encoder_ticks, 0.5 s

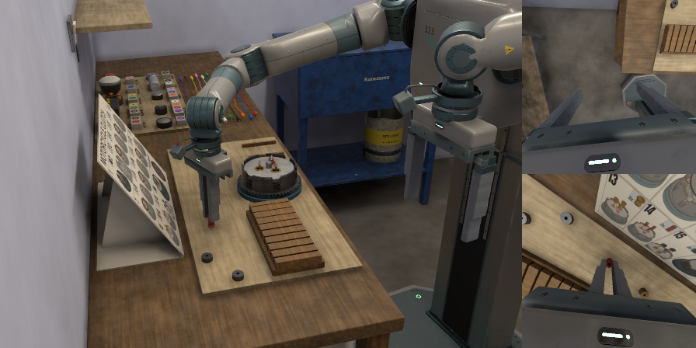R joints 72 24 -79 83 -107 91 41, 672 -123 848, 0 0 -100, 26 -96 0, 15. L joints -26 121 27 124 112 -73 45, 455 392 1080, 0 0 -100, 0 -100 0, 128. Torso joints 717. Base. Camera 1021 976 1552, -36 -81 -46, -91 41 -2
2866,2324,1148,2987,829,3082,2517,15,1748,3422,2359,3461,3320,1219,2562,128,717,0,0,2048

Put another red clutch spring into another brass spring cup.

2919,2351,1176,3051,879,3148,2550,0,1749,3422,2358,3462,3320,1218,2562,128,717,0,0,2048
